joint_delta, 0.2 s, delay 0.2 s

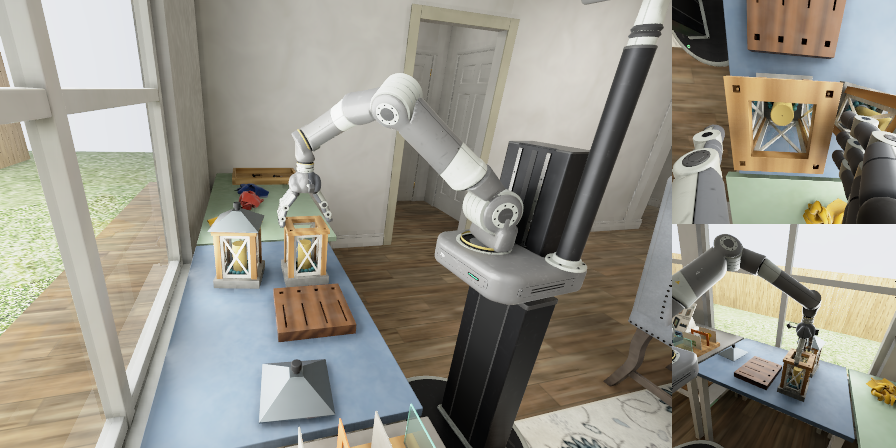R joints 13 45 -52 89 17 76 -90, 469 -445 240, -1 -1 -100, 100 -8 0, 152, tips 0 -93 176, 30 83 178, 0 84 179, -30 83 178. Torso joints 796. Base. Camera 771 648 665, -34 -87 -36, -94 34 6

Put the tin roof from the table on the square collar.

R499489496491481520501500t500501500i500507500m500506499r500507500 B500500500
